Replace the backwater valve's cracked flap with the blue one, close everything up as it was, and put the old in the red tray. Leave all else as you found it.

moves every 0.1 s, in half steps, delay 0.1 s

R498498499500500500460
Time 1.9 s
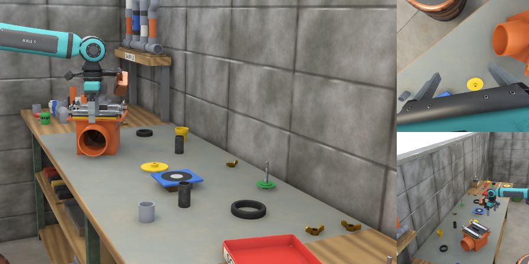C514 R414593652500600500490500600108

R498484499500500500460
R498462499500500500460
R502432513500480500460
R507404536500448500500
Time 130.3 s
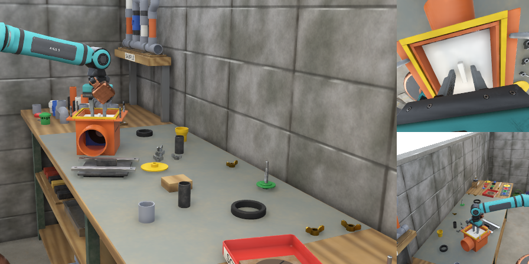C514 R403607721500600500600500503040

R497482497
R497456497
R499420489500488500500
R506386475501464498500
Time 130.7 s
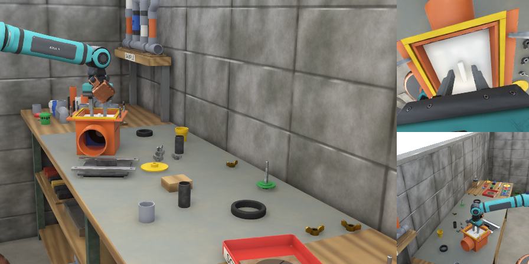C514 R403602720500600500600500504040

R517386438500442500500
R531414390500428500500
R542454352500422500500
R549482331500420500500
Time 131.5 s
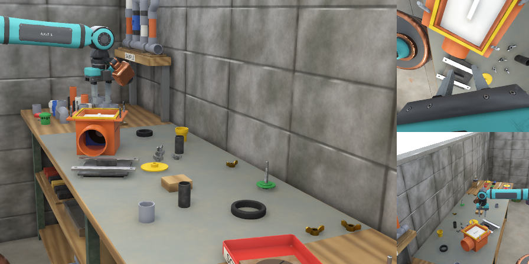C514 R416587680500600501566499575040

R539600365498420499500
R529634396498418499500
R519648431499422497500
R509642461499432497500
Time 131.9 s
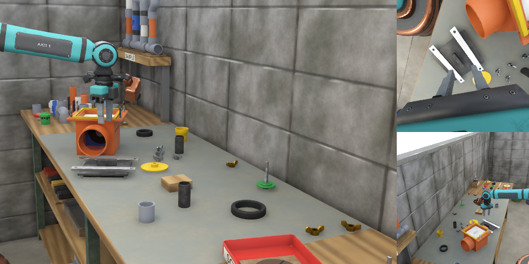C514 R423608658499600500519500598040

R503614480499450497500
R499582491
R499548497500488500500
R498522499
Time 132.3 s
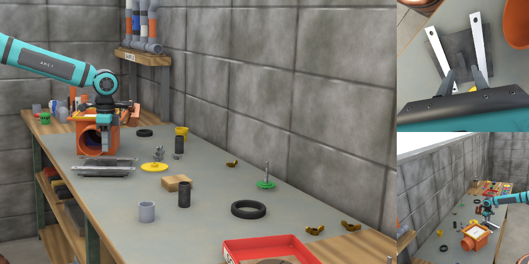C514 R423625655500600500497500600040

hold
R498500499
hold
hold
hold
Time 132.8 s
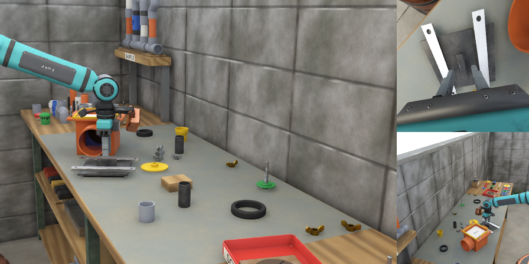C514 R423626656500600500497500600040

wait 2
R498518499
R496538499
R496552499
R496548499
R498530499
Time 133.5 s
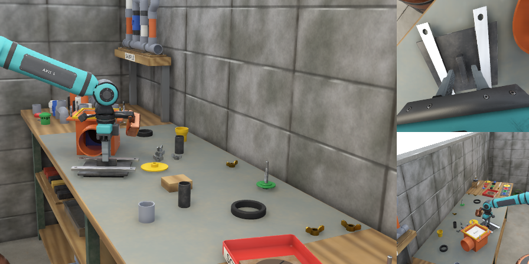C514 R423632656500600500497500600040

R498514499
hold
hold
R498498499501500498460
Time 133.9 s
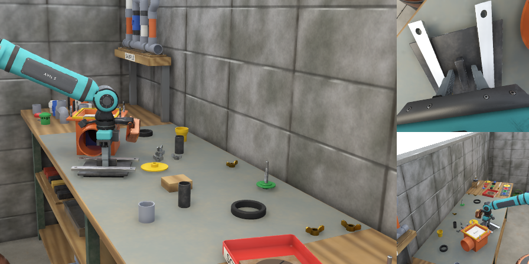C514 R423635656500600500497500600040

hold
hold
hold
hold
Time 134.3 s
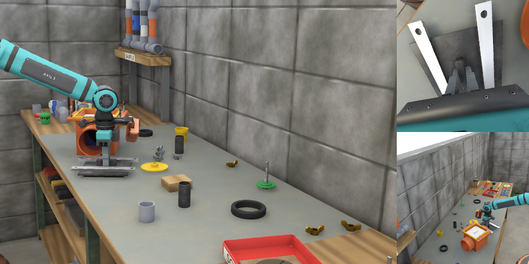C514 R423635656500600500497500600016

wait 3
R499488497
R499476497
R498450499
R498422499
R498390499
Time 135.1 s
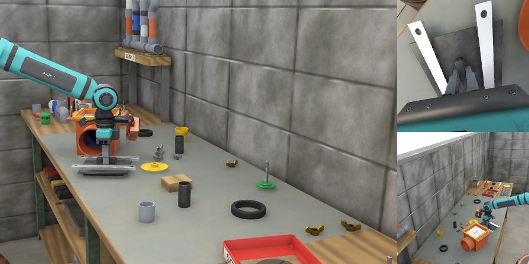C514 R423629656500600500497500600016

R498368499
R498352499
R497348501
R494352511
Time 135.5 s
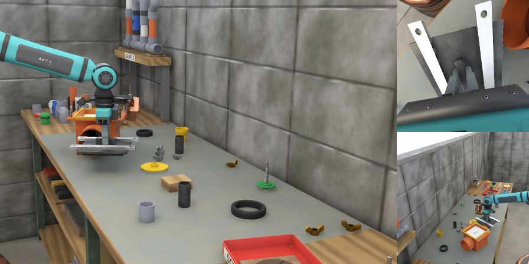C514 R423610656500600500497500600016

R488360523
R478380547
R468402569
R459430596
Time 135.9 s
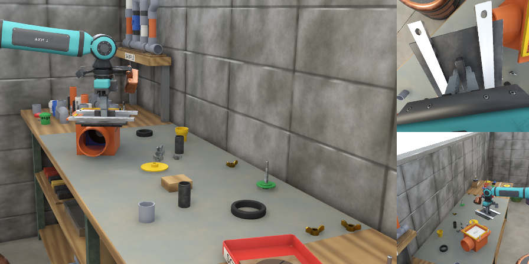C514 R421588661501600500497500600016

R451454614
R446474628
R443488633
R447496626
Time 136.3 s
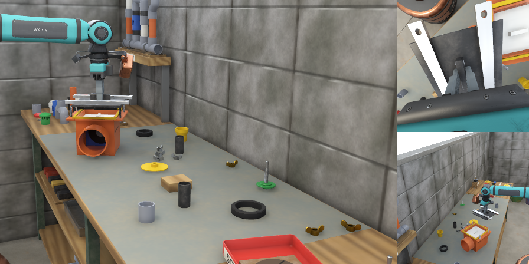C514 R413580680501600500497500600016

R452500612
R462504588
R471508566
R481514542
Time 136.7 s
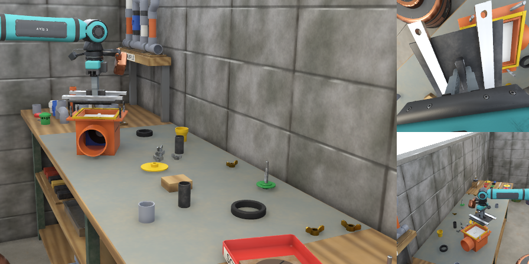C514 R405581700501600500497500600016

R488516523
hold
hold
R498496499
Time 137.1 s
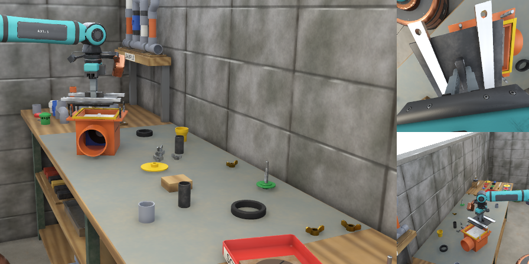C514 R403584703500600500497500600016

R498494499500502500500
hold
R499494497
hold
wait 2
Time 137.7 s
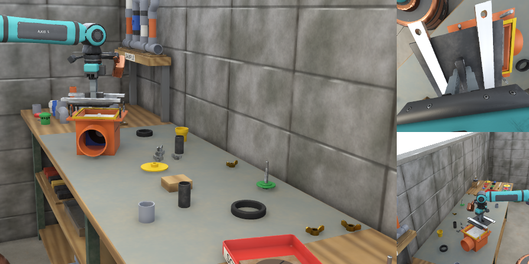C514 R404584703500600500497500600016

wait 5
R497494508
R499496523
R499496548500498500500
R498498567
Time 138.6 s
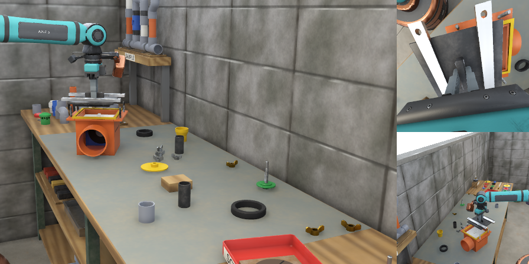C514 R404584708500600500497500600016

R495504577501498498500
R495512572
R496522549
R497532527
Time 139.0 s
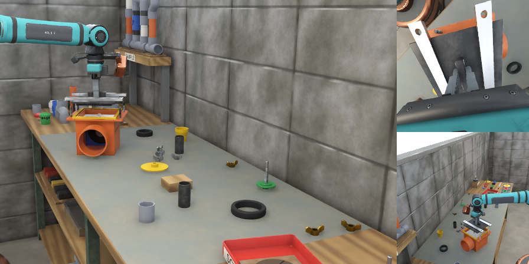C514 R403587719501600500496500600016

R499536510
R497534501
R498530499
R497528497
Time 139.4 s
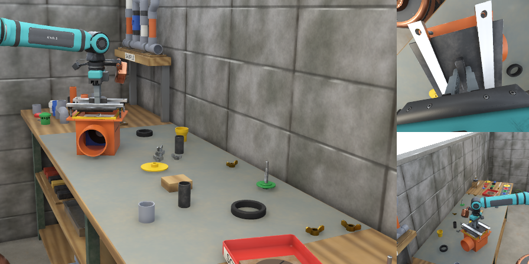C514 R403594721501600500497500600016

R497526497
R497522497
R499512497
hold
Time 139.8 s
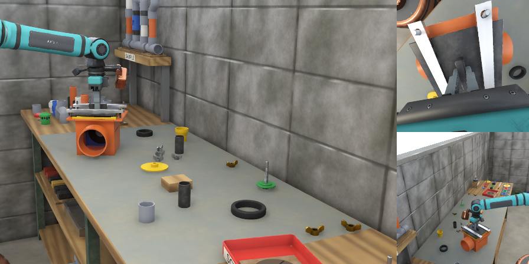C514 R403599721501600500497500600016

hold
hold
R499498497501500498520
hold
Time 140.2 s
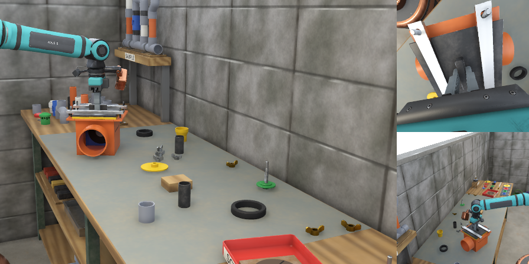C514 R403599720501600500497500600035

hold
hold
R498494499
R496472499
R503448499500496500500
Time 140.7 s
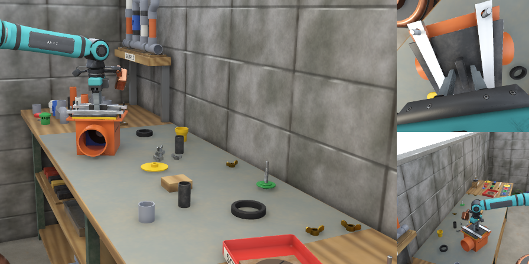C514 R403599721501600500497500600036

R526428498500482500500
R558426496500466500500
R604446497500452500500
R640472497499442502500
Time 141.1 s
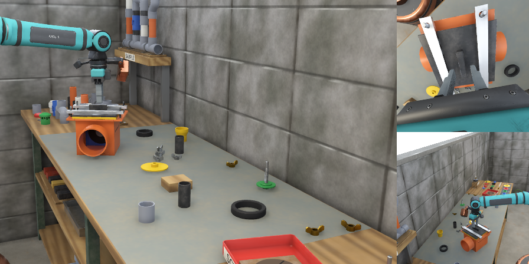C514 R411587721501600501481500598036

R664492496497438501500
R672504497498436499500
R668524496500436500500
R659548497500436500500
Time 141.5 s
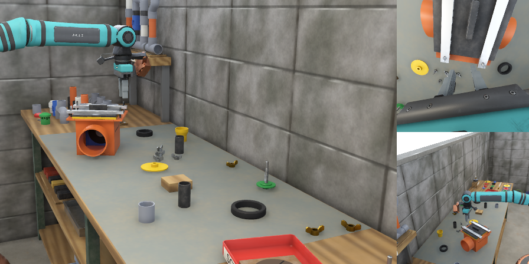C514 R436586721501600500450500587036

R639586496500436500500
R613616496500436500500
R579642497501436498500
R552652496501436498500
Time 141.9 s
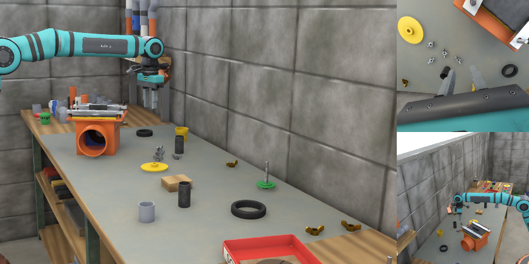C514 R461605721500600500419500559036

R526642498501444498500
R511620498500456500500
R503586499500472500500
R499558497
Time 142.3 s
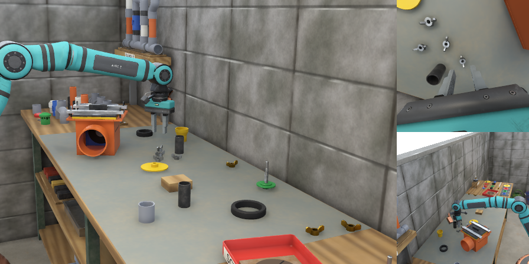C514 R464627721500600500406500533036

R499530497
hold
hold
hold
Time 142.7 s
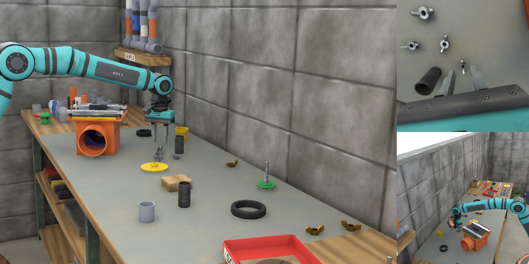C514 R464631720500600500405500531036

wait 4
R498516499500510500500
R498534499500518500500
R498546499500518500500
R498540499
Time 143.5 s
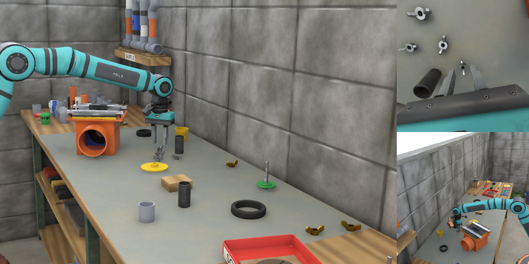C514 R464635721500600500407500537036

R499524497
R499510497
hold
hold
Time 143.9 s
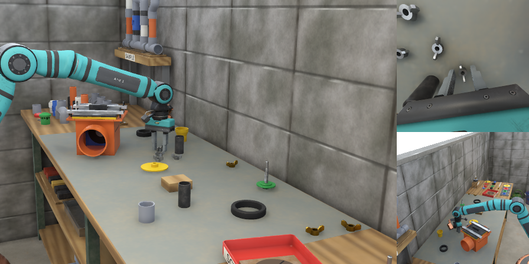C514 R464640721500600500408500540036

R498496499500500500464
hold
hold
hold
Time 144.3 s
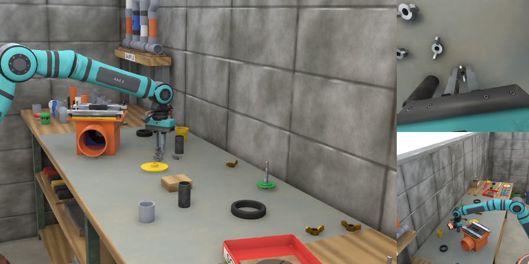C514 R464640721500600500408500540017

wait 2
R499474497
R499446497
R499400497501502498500
R494364498501504498500
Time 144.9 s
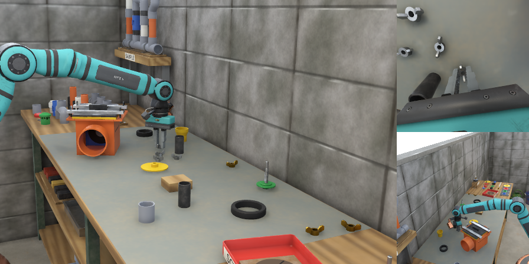C514 R464633721500600500408500540017

R489340501500504500500
R482334504500504500500
R472334509500504500500
R455338514500506500500
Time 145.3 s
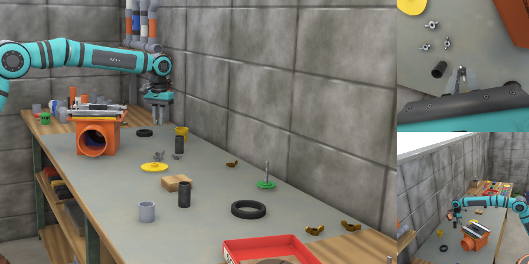C514 R462606721500600500410500543017

R431356523
R406384534500504500500
R380424544500504500500
R363460549499506502500
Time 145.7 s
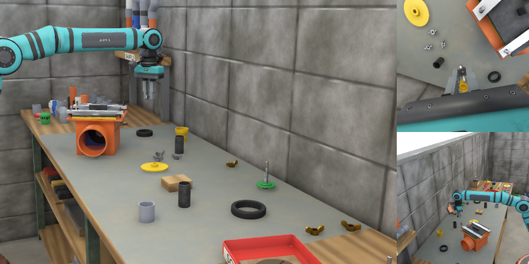C514 R448585727501600500411501545017

R368488546
R388504538501504503500
R423516527502502501500
R455522514
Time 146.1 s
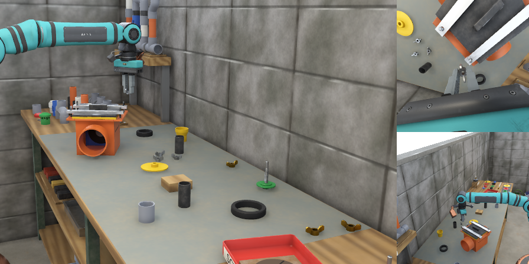C514 R428585734500600500412500547017

R479518506
hold
hold
hold
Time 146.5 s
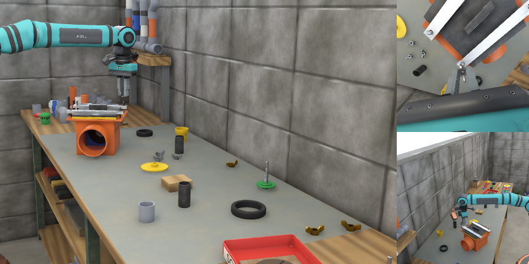C514 R426587735500600500412500547017

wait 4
R499510497
R499524497
R499532497
R499530497
